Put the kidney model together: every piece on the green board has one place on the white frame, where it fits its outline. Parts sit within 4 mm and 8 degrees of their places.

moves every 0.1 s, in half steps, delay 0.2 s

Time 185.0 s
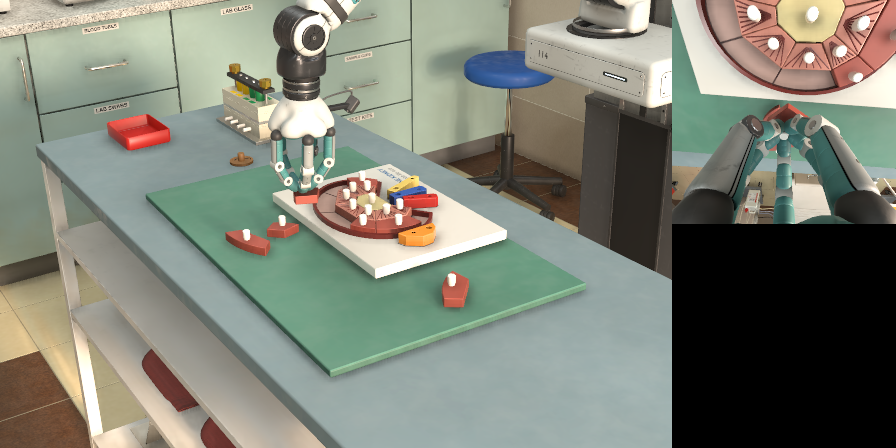C524 R481655645494600502456499410008t500488646i512497646m507510646r493510646l489496646e559538683

R543500607504578501500
R538500590504566501500
R527504566503548503500
R516510541501530501500
R509520517501514499500
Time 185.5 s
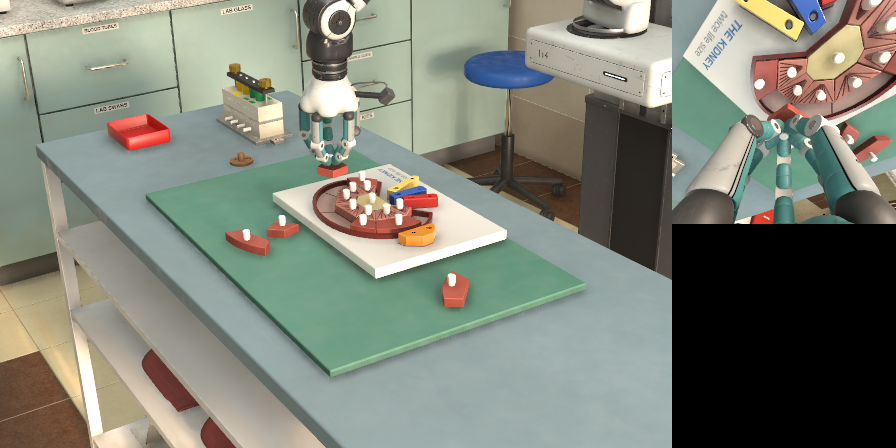C524 R493655673497600508408500462008t500488646i512497645m507510646r493510646l489496646e566525695

R503524506
R501522501t500504498i494501497m498496498r502496498l504501498
R501516501t500503498i495501497m498497498r501497498l503501498
hold
Rr502497498
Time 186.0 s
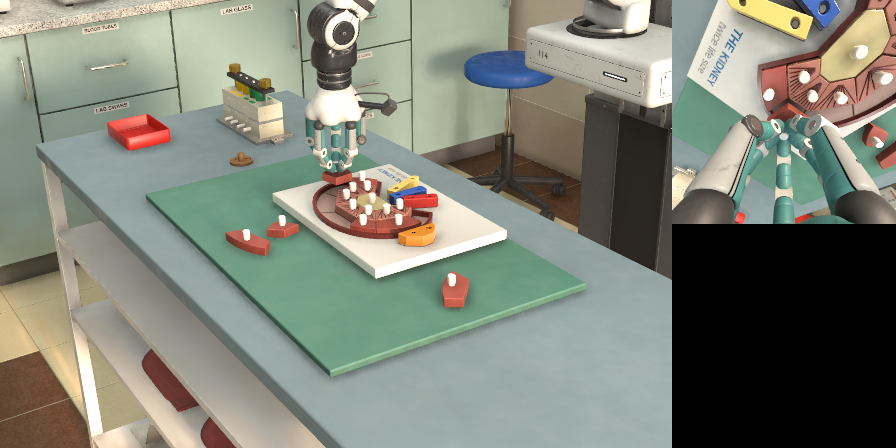C524 R494661676498600509404501471008t500488646i512497645m507510646r493510646l488496646e564526696

Rl504501498
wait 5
R500500500
hold
hold
hold
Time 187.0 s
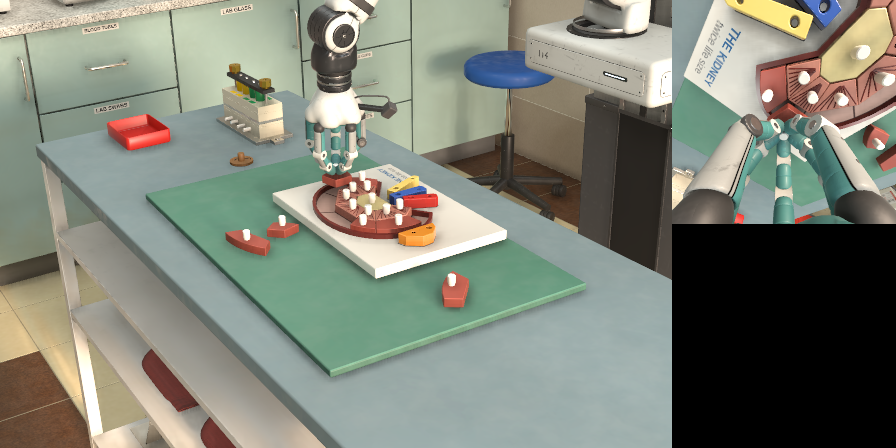C524 R494662676498600509404500470008t500488646i512497645m507510646r492510646l488496646e563527696

R500500503499498499500
R499502501500496497500
R499506501
R501508501
R504506501
R506502500
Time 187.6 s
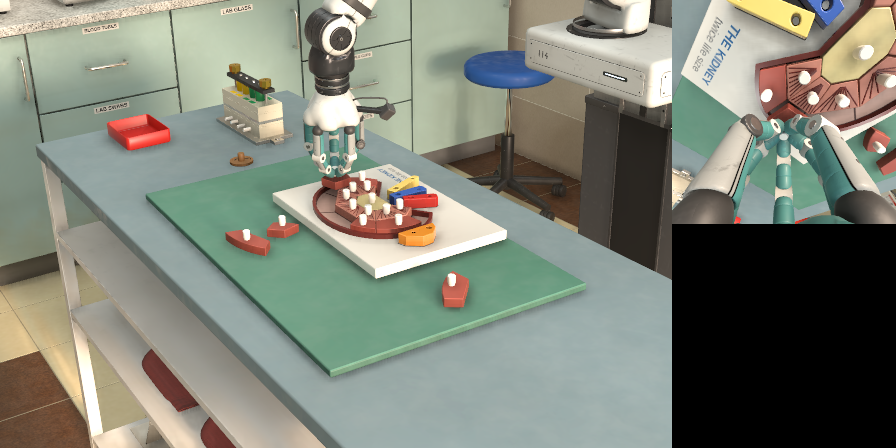C524 R494663676499600509405502469008t500488646i512497645m507510646r492510646l488496646e562528696

R506502500
R504504501
R504504501
R503504503
R500506503
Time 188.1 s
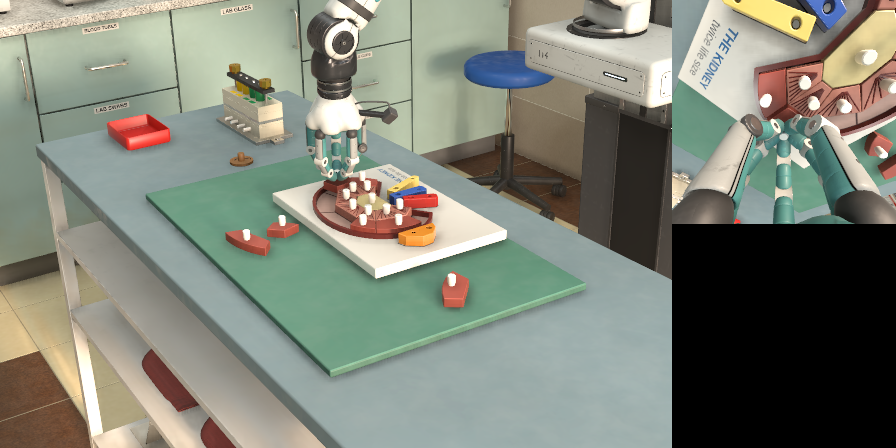C524 R495664676499600509405502469008t500488646i512497645m507510646r492510646l488496646e562528695

R500506503
Rm499497499r502497499l504502498
R501502501
R501500501
hold
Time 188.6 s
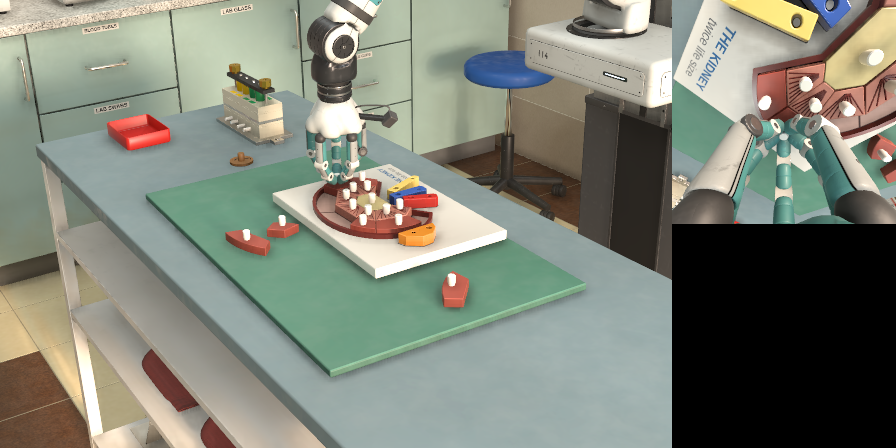C524 R495666676499600509405502469009t500488646i512497645m507510646r492510646l488496646e561529695

hold
R501500501t500503499i497500499r502498499l503501499
R501502501t500501500i499500500m500499500r501499500l501500500
Rt500499500i501500500m500501500r500501500l499500500
Rr499501500
Rt500499500m501501500
Rt500499500i501500500m501502501r499501500l499500500
Rt500497500i503499500m503504501r498503500l497499500
R503498503t500496500m504505501r497504500l496499500
R503488503m505506501
R500474503m504505501
R499462501i501500500m502502500
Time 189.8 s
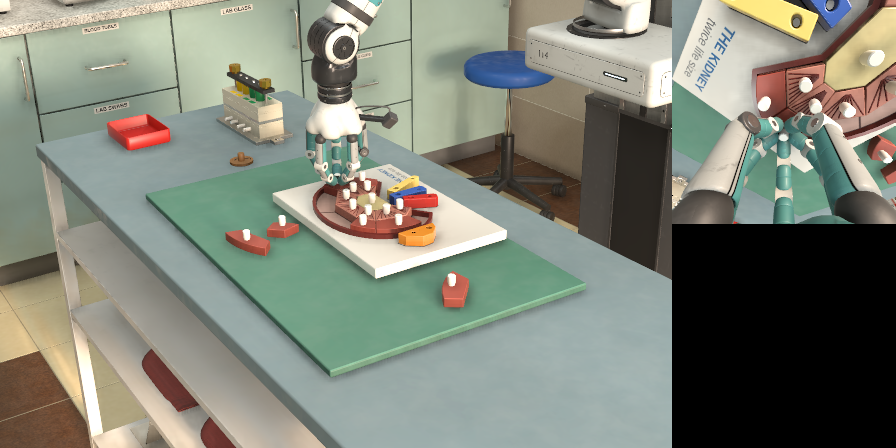C524 R495666676499600509405502469015t500484646i514496645m508512646r490513647l485495646e561529695

R497456497t500499500i502499501m500499500l499499500
R487466485499500499500m499499500
R474480469i502499501
R456492448497498500500
R439498428494498500500t500499500
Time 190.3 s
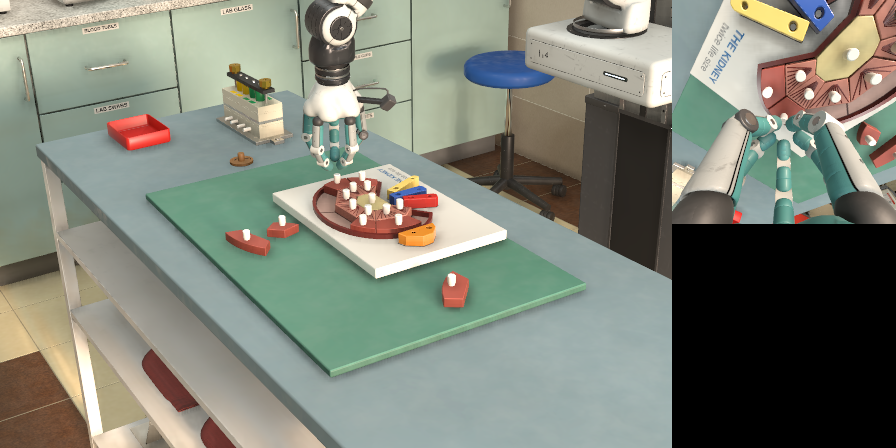C524 R493658674499600509405502469021t500482646i517495646m511516647r489515647l482494646e564526696

R427500414494498500500
R423498410494498500500
R426498413494498500500
R429498419494500500500
R437502427494500500500
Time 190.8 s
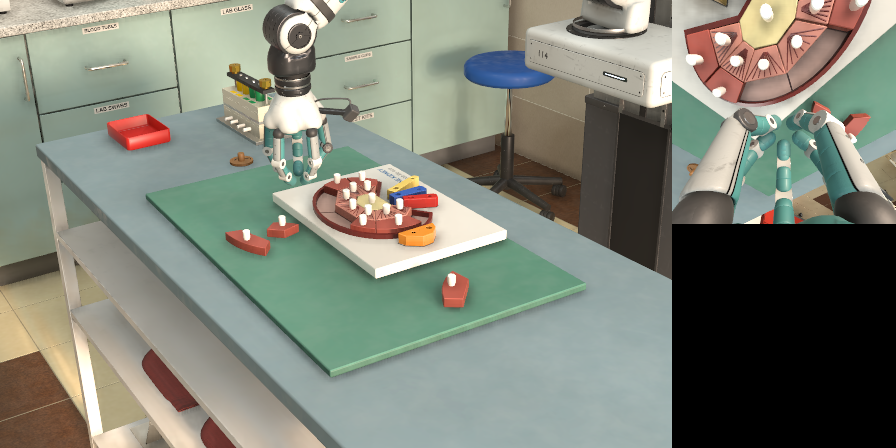C524 R476657654500600505406502467022t500481646i518494646m511515647r489515647l482494646e555540687

R446508438493498501500
R453514448
R466522461
R480528475497500500500
R491524492
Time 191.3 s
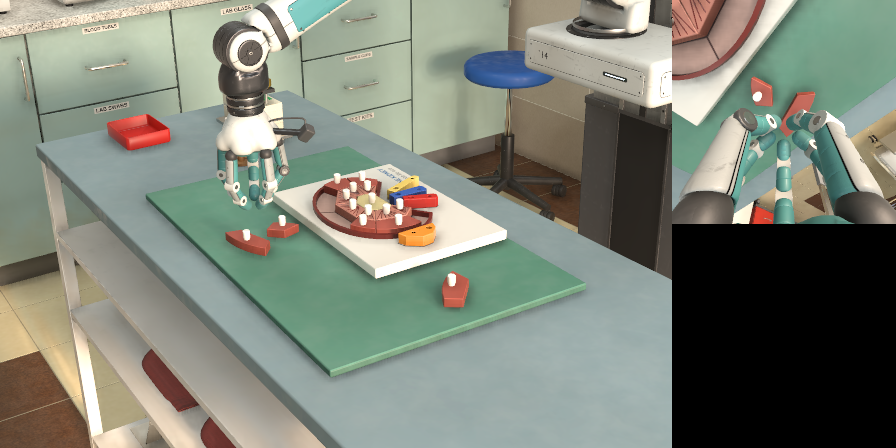C524 R459659635501600501406501466022t500481646i518494646m511515647r489515647l482494646e546566679

R499516501
R500506503
hold
hold
hold
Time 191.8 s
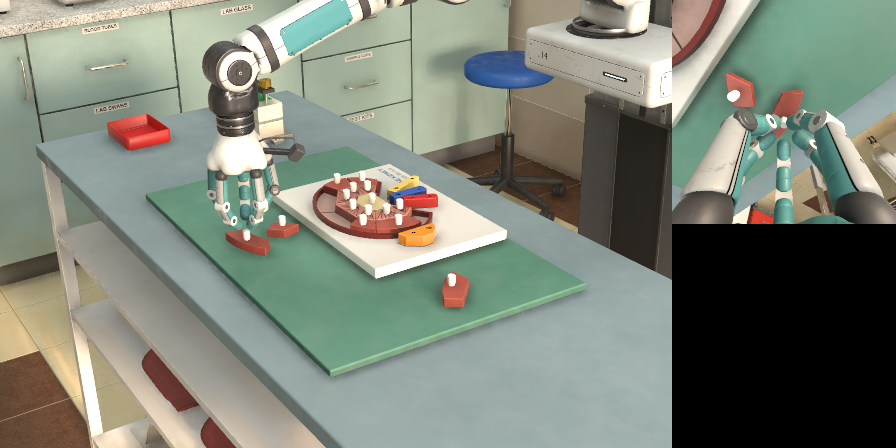C524 R457665631501600500406501466022t500481646i518494646m511515647r489515647l482494646e544578677

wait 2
R503504503
R504512501t500501500i499500500m499499500r502498500l501500500
R504520501t500504500i496501500m497496500r504496500l504501500
R503520503r504496500
R501518504t500504500i496502500m497496500r503496499l504502500
R501512504t500504500i496502500m498496500l505502500
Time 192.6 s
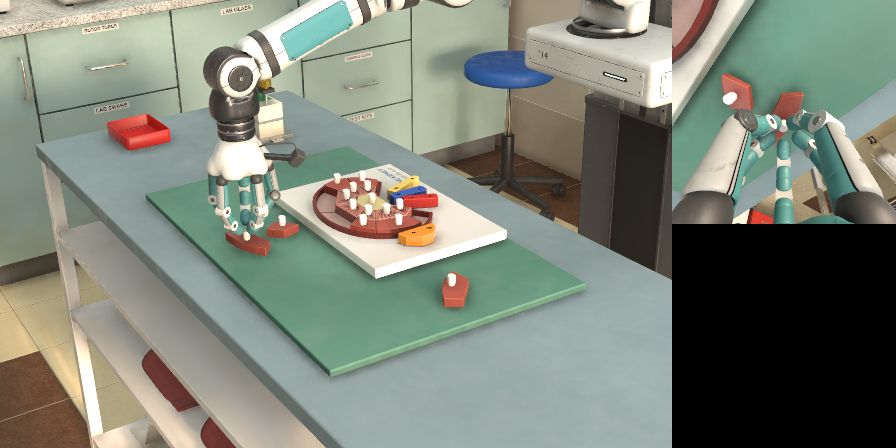C524 R457668631501600500406501466019t500482646i517494646m510514647r490514647l483494646e544579677

R503508503t500502499i497501498m498497498r502496498l503501498
Rt500505498i492502496m495493496r505492496l508502496
hold
Rt500504498i494502497l506502497
Rr505495497
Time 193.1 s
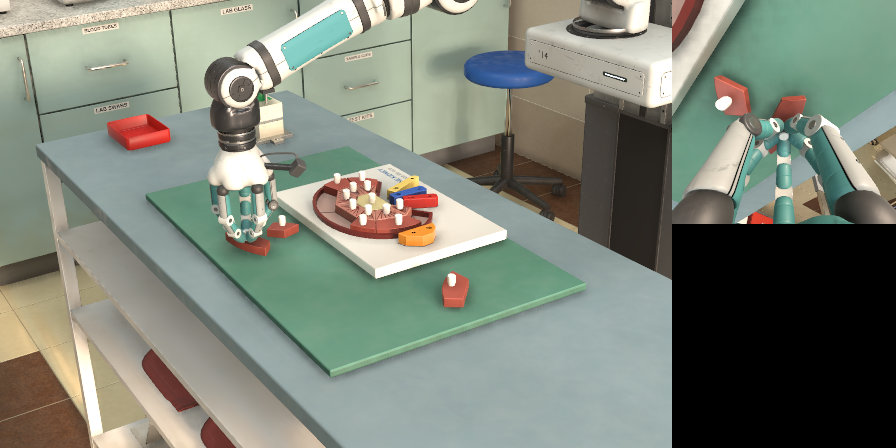C524 R457671631501600500406501466009t500487646i512496646m507510646r493509646l488496646e544582677

Rm497496497
Rr505495496
hold
R503500503
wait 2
R503484503
R503468503
R506448503
R511436506499502501500
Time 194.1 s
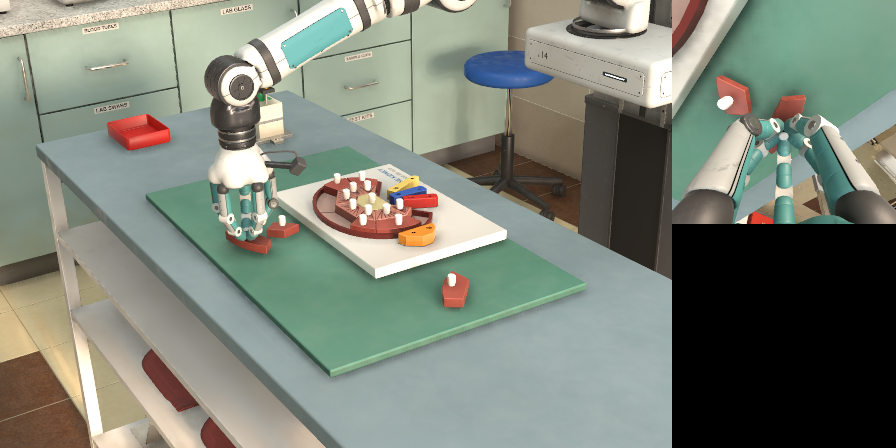C524 R457670631501600500406501466008t500487646i512496646m507509646r494509646l488496646e544581677

R528438511500506500500r504494496
R548450517500510500500
R565470519500512500500
R578486523500516500500
R585496528501518499500
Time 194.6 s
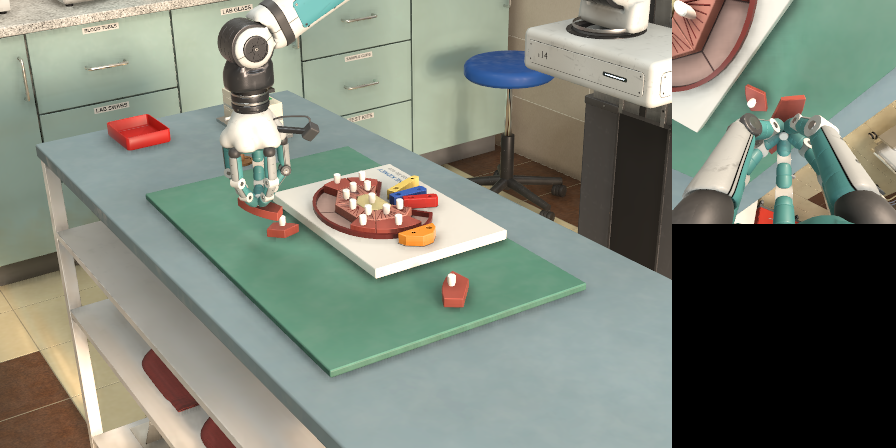C524 R464656633500600500404500472007t500487646i512496646m507509646r493509646l488496646e548560678

R592496529501518499500
R596498527500518500500
R579502525499516499500
R552508518500510497500
R524520510501506499500
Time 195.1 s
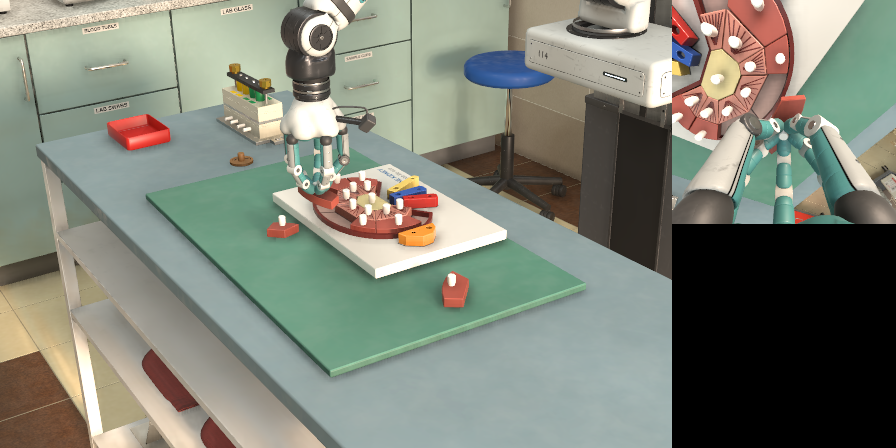C524 R488655640499600500401499488007t500487646i512496646m507509646r493509646l488496646e561536682

R510528504
R503524503
R501516501
R500508503
hold
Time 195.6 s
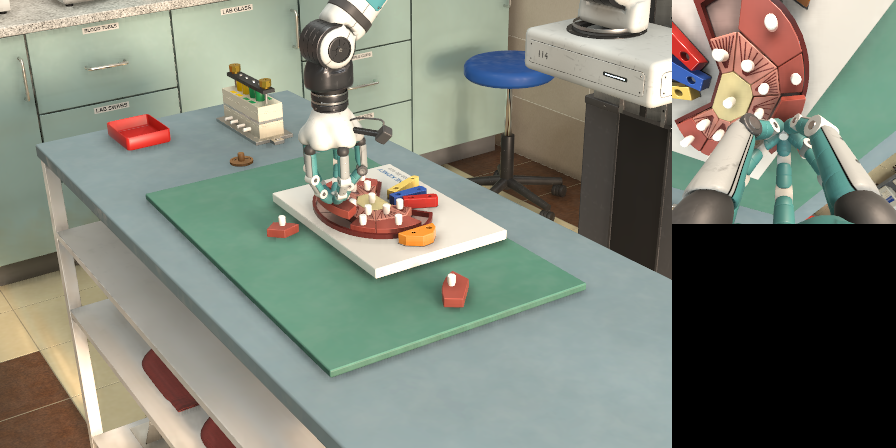C524 R493661641500600500400500492007t500487646i512496646m507509646r493509646l488496646e562534682

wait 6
Rt500504497m498496497r504493495l505501497
hold
hold
hold
R499498501
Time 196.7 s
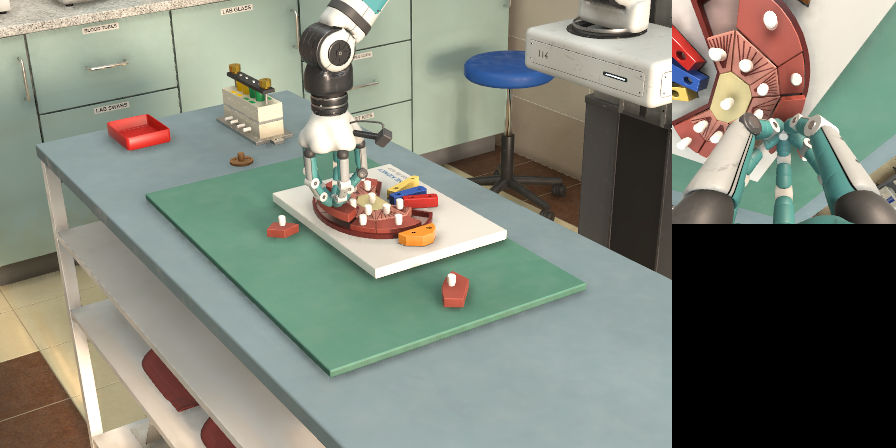C524 R493662641500600500400500492007t500487645i512496646m507509646r493509646l488496646e562535682

R496500501499502499500
R499502501
R500504503500500500500
R503504503
R506504503
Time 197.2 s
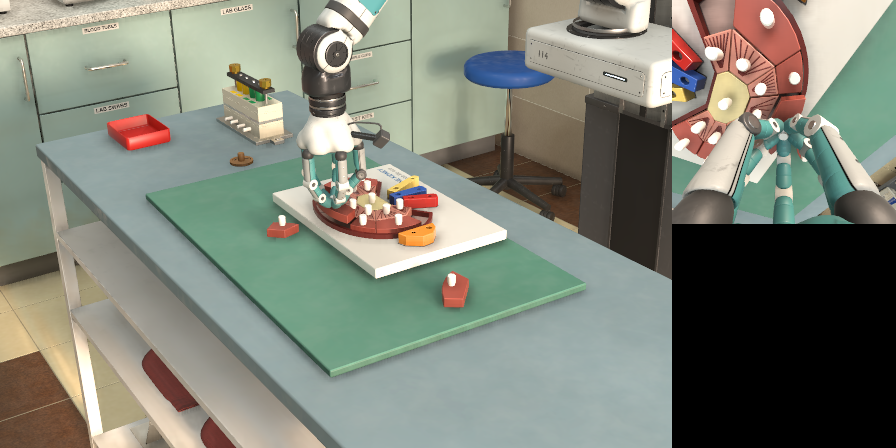C524 R493663641501600500400501493007t500487645i512496646m507509645r493508646l488496646e561536682

R506504503
R504502504
R503504503t500505498m498497499r504494496
R501504501
R501504501
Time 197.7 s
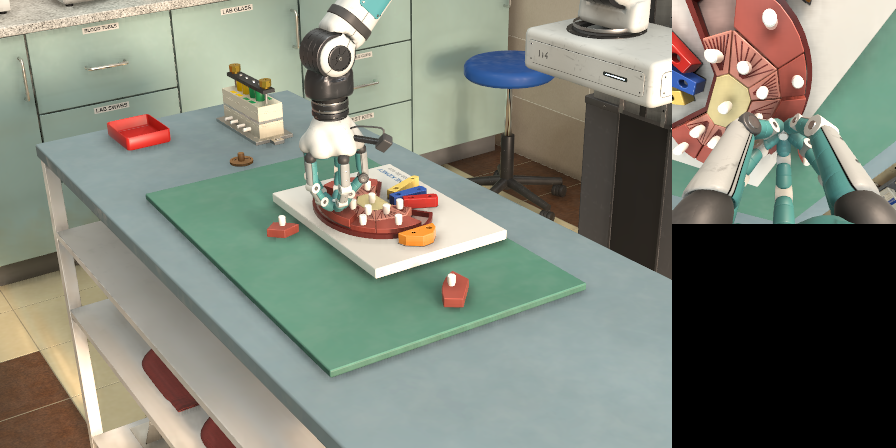C524 R494664642500600500400500492007t500487645i512496646m507509645r493508646l488496646e561536682

R500504503
R500504503
hold
hold
hold
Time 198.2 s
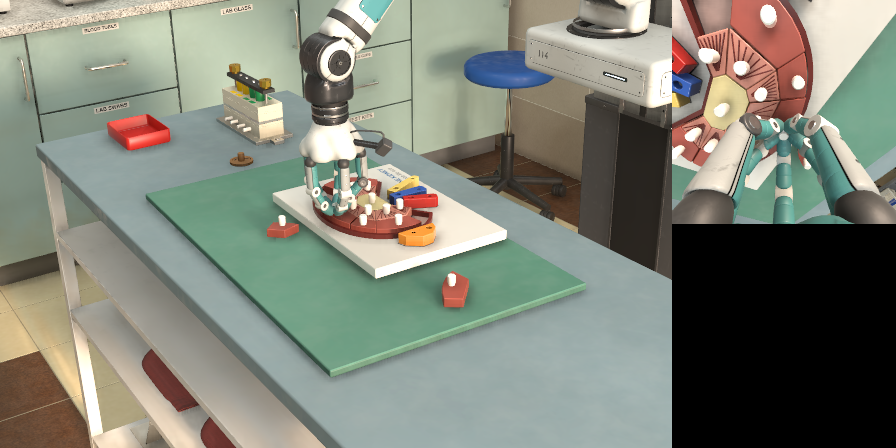C524 R493666642501600500400501492008t500487646i512496646m507509646r493509646l488496646e560537681

hold
R501500501t500502499i497501498m499498499r502497498l502501499
R501502501t500501500i499500500m500499500r500499500l501500500
Rt500499500i501500500m500501500r500501500l499500500
R500498503m501501500r500501500
Rt500499499i501500499r499501499l499500499
Rt500499500i501500500m501501500l499499500
Rt500497500i504499500m502503500r498503500l497499500
Ri503499500r498502500
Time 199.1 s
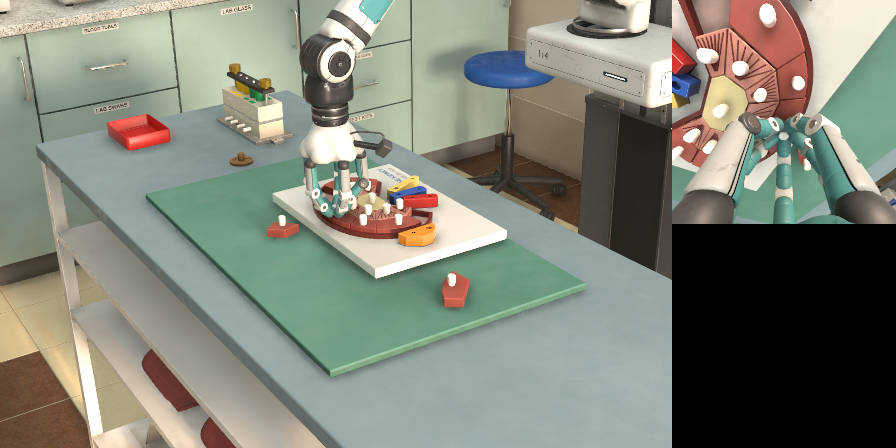C524 R493666641501600500400501492011t500485646i513496646m508510647r492510646l487495646e560538681

R501488501i503499500m502504500r498503501l497499500
R501476501t500498501m502503500r498503501
R500462503500502500500i502499501l498500501
R496454504500504500500
R479464504500514500500
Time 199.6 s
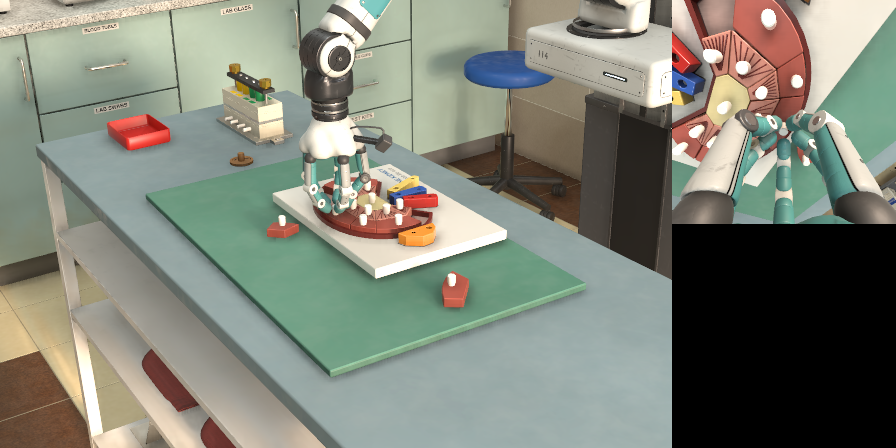C524 R493663641501600500400501493019t500482646i517495646m511514646r490514646l484494646e561536682

R456480507500530500500
R431498510500548500500
R411508513500562500500
R421520512499556501500
R444530509499538501500
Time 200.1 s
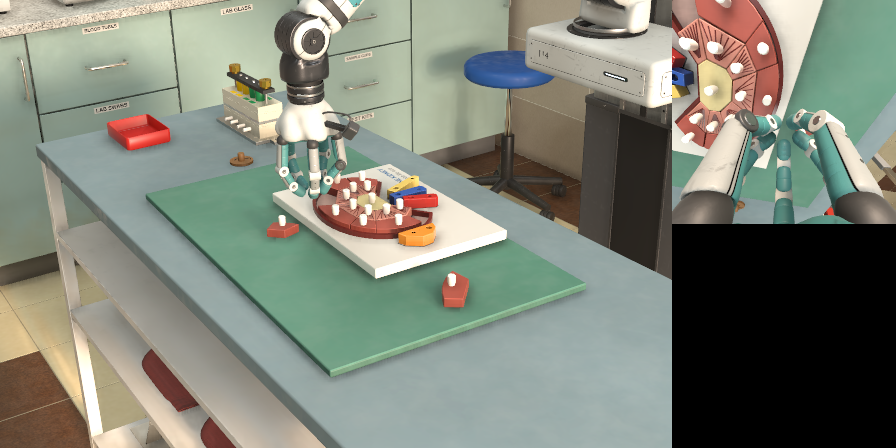C524 R482658643501600500402501521021t500481647i518494647m511515646r489515647l482494647e559538683

R472530506499520501500
R492522503
R501512501501502501500
hold
hold
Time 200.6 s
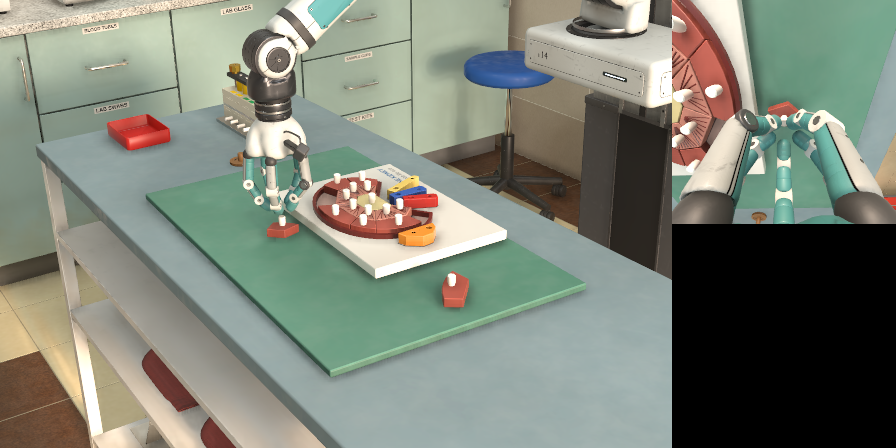C524 R471665644501600500411501545021t500481647i518494647m511515646r489515647l482494647e550551683

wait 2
R500506500
R500512500t500502500i498501500m499499500r501499500l502501500
R501518501t500505500i495502500m497496500r503496500l505502500
R501522501t500505500
R501520501t500505500i495502500m497496500r503496500l505501500
